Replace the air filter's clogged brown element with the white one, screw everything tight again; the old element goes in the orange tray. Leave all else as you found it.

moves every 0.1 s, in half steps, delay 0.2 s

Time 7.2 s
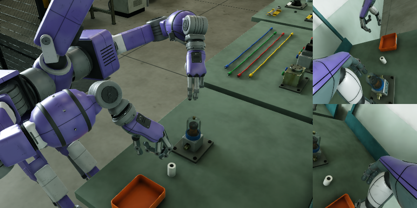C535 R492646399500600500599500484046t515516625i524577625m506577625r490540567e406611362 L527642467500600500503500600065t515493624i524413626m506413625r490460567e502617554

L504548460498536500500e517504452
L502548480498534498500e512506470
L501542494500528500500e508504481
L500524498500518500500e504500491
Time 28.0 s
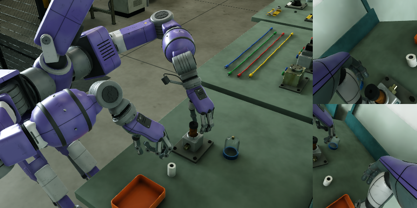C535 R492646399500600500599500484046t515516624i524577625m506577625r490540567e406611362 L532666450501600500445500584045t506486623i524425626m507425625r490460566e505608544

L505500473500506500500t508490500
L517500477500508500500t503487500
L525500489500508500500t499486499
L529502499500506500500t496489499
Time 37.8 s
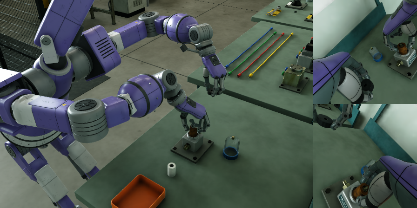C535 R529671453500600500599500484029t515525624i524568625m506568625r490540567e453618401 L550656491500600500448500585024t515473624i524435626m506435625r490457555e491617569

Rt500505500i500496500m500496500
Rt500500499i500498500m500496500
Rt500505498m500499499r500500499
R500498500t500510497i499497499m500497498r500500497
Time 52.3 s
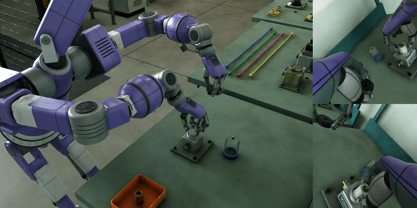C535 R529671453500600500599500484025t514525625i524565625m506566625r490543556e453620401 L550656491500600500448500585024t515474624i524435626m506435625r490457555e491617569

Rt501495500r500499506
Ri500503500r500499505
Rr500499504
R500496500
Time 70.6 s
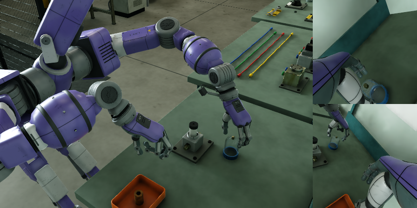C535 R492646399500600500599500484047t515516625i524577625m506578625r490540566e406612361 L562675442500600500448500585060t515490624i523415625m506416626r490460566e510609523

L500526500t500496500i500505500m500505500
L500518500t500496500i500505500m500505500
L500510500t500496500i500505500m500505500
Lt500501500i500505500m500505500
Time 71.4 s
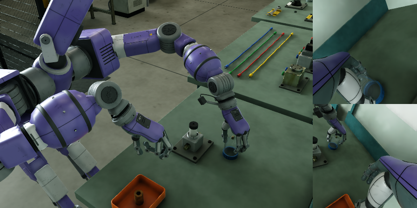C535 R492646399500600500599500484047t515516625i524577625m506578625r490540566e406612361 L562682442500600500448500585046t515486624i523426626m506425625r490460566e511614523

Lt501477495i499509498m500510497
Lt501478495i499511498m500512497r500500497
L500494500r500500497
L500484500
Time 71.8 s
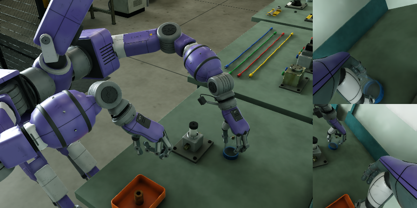C535 R492646399500600500599500484047t515516625i524577625m506578625r490540566e406612361 L562683442500600500448500585042t515483624i524425625m506425625r490460563e511614523

L500470500r500500497
L500460500
L500466500
L500484500t502478496r500499498
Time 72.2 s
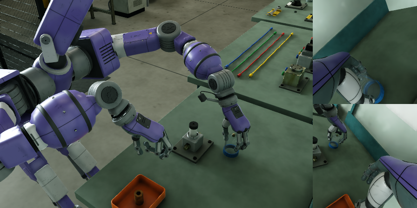C535 R492646399500600500599500484047t515516625i524577625m506578625r490540566e406612361 L562678442500600500448500585042t515483624i524426625m506425625r490460560e511613523

hold
hold
Lr500499499
L498486500500494500500
L496462501500486500500
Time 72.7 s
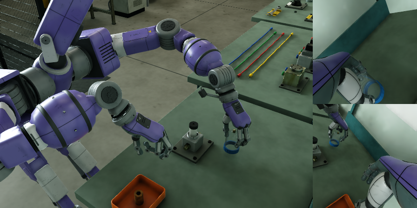C535 R492646399500600500599500484047t515516625i524577625m506578625r490540566e406612361 L562675442500600500448500585042t516483624i524426625m506425625r490459557e510611524

L491440502500478500500r500499499
L487424504500470500500
L478420506500466500500
L466422510500466498500
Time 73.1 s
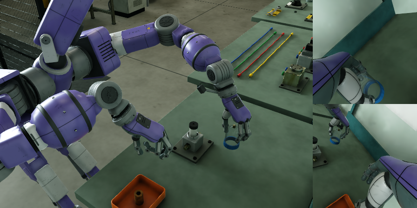C535 R492646399500600500599500484046t515516625i524577625m506578625r490540566e406612361 L561668442500600500440500580042t516483624i524426625m506425625r490458556e509606525

L450438515500466500500
L435458520500466500500e476462528
L424476524500466500500e482478531
L420492525500464502500
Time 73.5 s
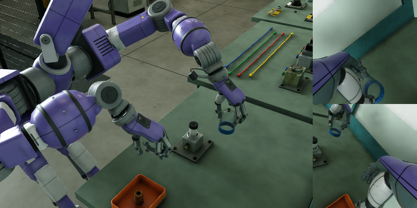C535 R492646399500600500599500484047t515516625i524577625m506578625r490540566e406612361 L554652445500600500422501563042t516483624i524426625m506425625r490457556e503592528

L422498523500466502500
L429502521502470502500
L444508516502478502500
L461518511502486500500
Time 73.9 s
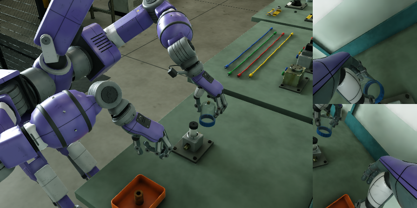C535 R492646399500600500599500484046t515516625i524577625m506578625r490540566e406612361 L538649450501600499409501541042t516483624i524426625m506425625r490457556e499587534

L480520506502492500500
L491512502
hold
hold
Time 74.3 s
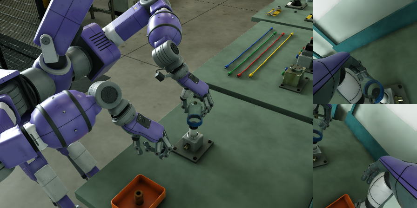C535 R492646399500600500599500484047t515516625i524577625m506578625r490540566e406612361 L529652453501600500404501530042t516483624i524426625m506425625r490457556e498584533

hold
L500512500
L500524500
L500534500
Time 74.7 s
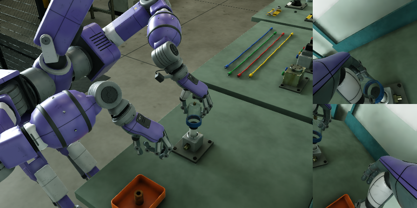C535 R492646399500600500599500484047t515516625i524577625m506578625r490540566e406612362 L529653453500600500404500529042t516483624i524426625m506425625r490457556e498584533

L500536500e513520496
L500536500e516528499
L500532500e518534503
L500526500498500500500e514528503
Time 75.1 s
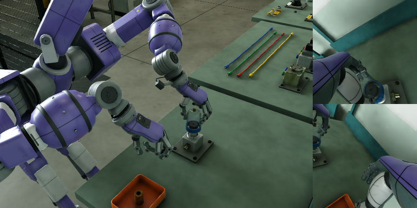C535 R492646399500600500599500484047t515516625i524577625m506578625r490540566e406612362 L529660453500600501404500529042t516483624i524426625m506425625r490457556e500587532

L500522500
L500514500
L500510500
L500508500
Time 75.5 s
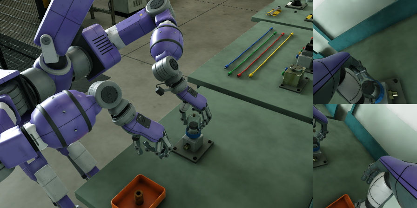C535 R492646399500600500599500484047t515516625i524577625m506578625r490540566e406612362 L529665453500600500404500529042t516483624i524426625m506425625r490457556e502592532

L500508500500506500500
L500504500500538500500
L500502500500572500500
L500502500500586500500
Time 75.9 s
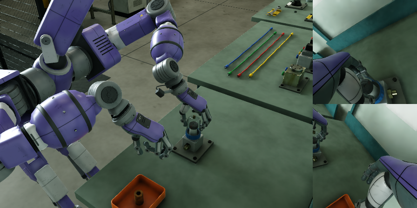C535 R492646399500600500599500484047t515516625i524577625m506578625r490540566e406612361 L529667453500600500406500534042t516483624i524426625m506425625r490457556e503593532

L500504500502586500500
L500504500502582502500e500530531
L500502500500578502500
L500502500498576502500e512548513
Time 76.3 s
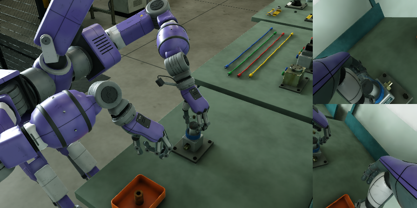C535 R492646399500600500599500484047t515516625i524577625m506578625r490540566e406612361 L529667453500600501442499582042t516483624i524426625m506426625r490457556e501597543

L500504500498576500500
L500502500500578500500
L500502500502584500500
L500502500500586502500
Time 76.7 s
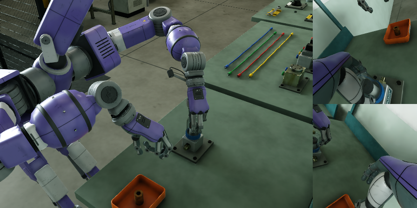C535 R492646399500600500599500484047t515516625i524577625m506578625r490540566e406612361 L529667453501600500494500600042t517483624i524426625m506426625r490457556e503606546

L500502500498558502500
L500502500500524502500
L498502500502506500500t498478495
hold
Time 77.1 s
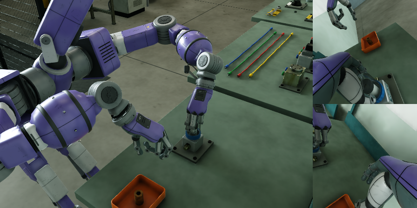C535 R492646399500600500599500484047t515516625i524577625m506578625r490540566e406612361 L529667453500600499541501591042t517483624i524426625m506426625r490457556e507612538

Lt499482497i498508499m500509498
L500492500t500493499i499503499m500504499
L500482498t501500500i500499500m500499500
L501476496t501501500i501499500
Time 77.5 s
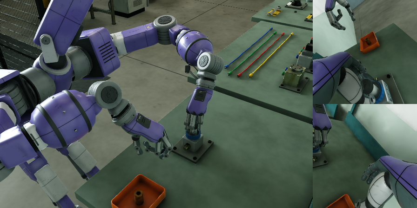C535 R492646399500600500599500484047t515516625i524577625m506578625r490540566e406612362 L529667453500600500542500591043t516483624i524426625m506426625r490457556e508612538

L499476496t501501500i500498500m500498500
L495486493t500501500i500498500m500497500
L496490489500498500500t500504500i500495500m500494500r500500501
L509494475500490500500t499503500i500495500m500494500r500502505
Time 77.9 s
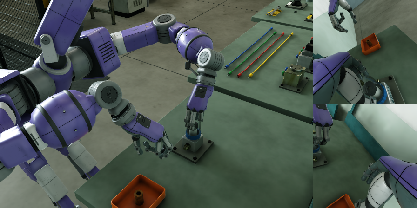C535 R492646399500600500599500484047t515516625i524577625m506578625r490540566e406612362 L528663452500600500542500591048t517487625i524424625m506424625r490457556e508610537

L523498464500480500500t498501500r500503506
L523500454500472500500t496496500i500498500r500502507
L512500451500472500500t496492500r500501505
L494500456500472500500t499489500r500500504
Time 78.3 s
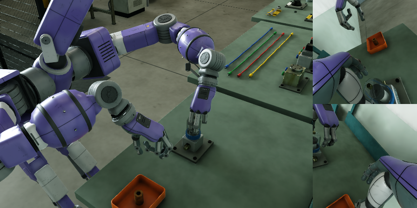C535 R492646400500600500599500484047t515516625i524577625m506578625r490540566e406612362 L531662447500600500533500594064t516498624i524419625m506418625r490460561e508609534

L479502463500472500500t503488500m501500500
L467502479500470500500t507489500e493478507
L462502495500470500500t510492500e490480520
L464504515500470500500t512499501e485478536
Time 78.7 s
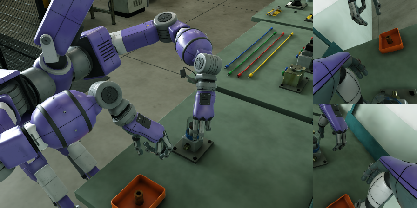C535 R492646399500600500599500484047t515516625i524577625m506578625r490540566e406612361 L530662438500600500514500599056t506489623i524418625m506418625r490460566e508606529

L473504531500470500500t510504501e482476539
L490504543500470500500t507508501e479476545
L505504548500470500500t503511501e481486543
L524504545500472500500t499513501e485492534
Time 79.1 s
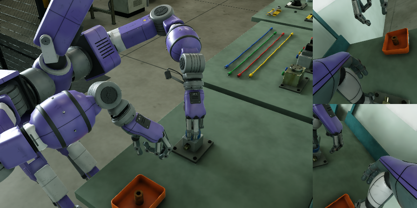C535 R492646399500600500599500484047t515516625i524577625m506578625r490540566e406612361 L524662441500600500493500600045t519478623i524418625m507418625r490460566e505601535

L539504538500472500500t495512501e489496524
L550504524502472500500t494510500
L557504509502472500500t493504500
L553502490500472500500t491498500
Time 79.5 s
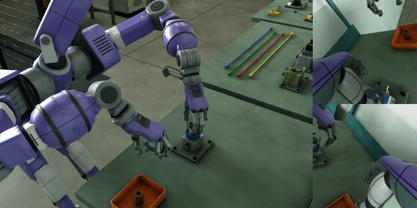C535 R492646399500600500599500484047t515516625i524577625m506578625r490540566e406612361 L529662449500600500472500596061t525494624i524418625m507418625r490460566e502598542

L544502474500472500500t490493500
L526502462500472498500t492488500
L508502457498470498500t498487500e503478454
L491500464498470500500t505487501e503488466
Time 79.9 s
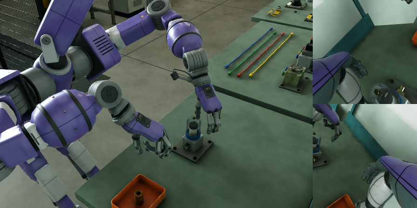C535 R492646400500600500599500484047t515516625i524577625m506578625r490540566e406612362 L539663447499600500453499588066t510499624i524418625m507418625r490460566e503596538

L475502473500470500500t510490501e503494476
L463502489500470500500e500496490
L460502504500470500500t512504501e496490501
L467504524500470500500t510509502
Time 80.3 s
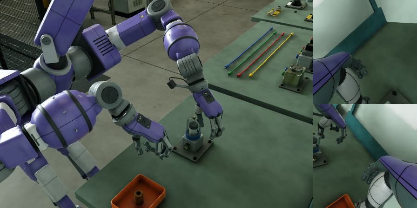C535 R492646399500600500599500484047t515516625i524577625m506578625r490540566e406612361 L536663440500600500436500577046t508479623i524418625m507418625r490460566e503593530

L474506540500470500500t506513502
L490506551500470500500t501514501
L506504554502472500500t496513500
L516504552502474500500t494510500
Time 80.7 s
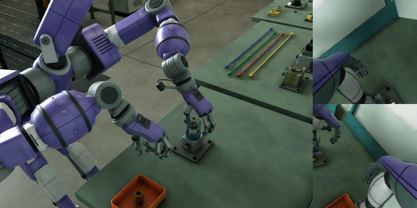C535 R492646399500600500599500484047t515516625i524577625m506578625r490540566e406612361 L530663445500600499421500562050t523483625i524418625m507418625r490460566e502591531

L523504547502478500500t490506500
L513506537500484500500t492500500
L497510526500490500500t493497500
L480514498t497494500
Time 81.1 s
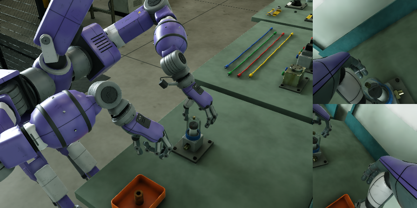C535 R492646399500600500599500484047t515516625i524577625m506578625r490540566e406612361 L533663455500600500412500547063t518496624i524418625m507418625r490460566e500591537

L473514470t500494500
L479510469
hold
hold
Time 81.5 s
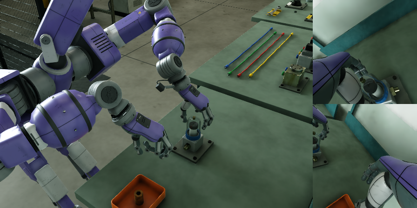C535 R492646399500600500599500484047t515516625i524577625m506578625r490540566e406612362 L529666453500600500410500545057t514490624i524418625m507418625r490460566e501591536

hold
L500500500t500498500i500502500m500502500
Lt500495500i500505500m500505500
hold
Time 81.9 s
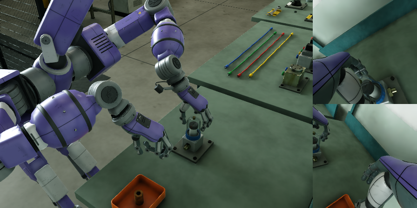C535 R492646399500600500599500484047t515516625i524577625m506578625r490540566e406612362 L529666453500600500410500544056t515489624i524418625m507418625r490460566e501590535

Lt500495500i500505500m500505500
Lt500501500i500505500m500505500
Li500505500m500505500
Lt500496500i500502500m500502500
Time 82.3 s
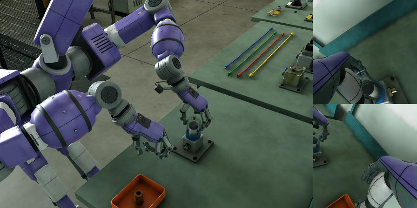C535 R492646399500600500599500484047t515516625i524577625m506578625r490540566e406612361 L529666453500600500410500544047t515485624i524424625m507423625r490460566e501590535

Lt501482498i499507499m499507498r500500498
Lt502470494i498512497m499512496r500500497
Lt502467491i498516496m499515494
L500500500500502500500t502466490i498518495m500518494r500500497
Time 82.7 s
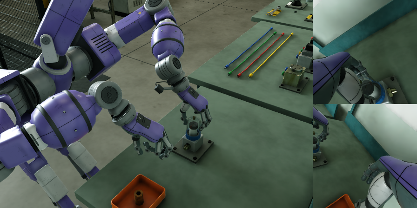C535 R492646399500600500599500484047t515516625i524577625m506578625r490540566e406612361 L529666453500600500410500545044t515484625i524426625m506425625r490460565e501590535

L500500500500522500500i498518496r500500497
L500500500500548500500
L500500500500562500500r500500497
L500500500500564500500e499526536
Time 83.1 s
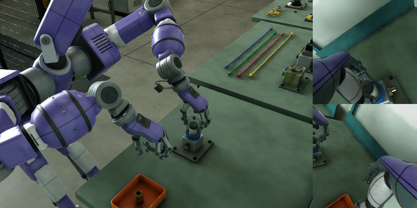C535 R492646399500600500599500484047t515516625i524577625m506578625r490540566e406612361 L529666453500600500416500554042t517483624i523426625m506426625r490460561e501591536

L500500500500564500500t497467491m500516495r500499497
L498500500500562500500
L498500498498544500500t493467490i499519495r500499498
hold
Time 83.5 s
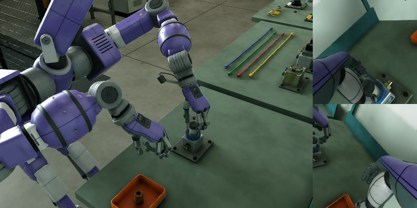C535 R492646399500600500599500484047t515516625i524577625m506578625r490540566e406612361 L529666453500600500448500585041t521483625i523426625m505427625r490459558e501595543

Lt490466490r500499499
hold
L496498499502506498500t488466490i499518496r500498499
L496500499502522498500
L496500499500538498500t487467490
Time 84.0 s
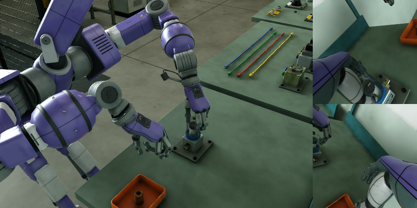C535 R492646399500600500599500484047t515516625i524577625m506578625r490540566e406612361 L529666453499600499458500591041t522483625i523426625m505428625r490458556e501598545

L496500499500534500500
L494500499500518500500t486467489
hold
Lt484466489m502512496
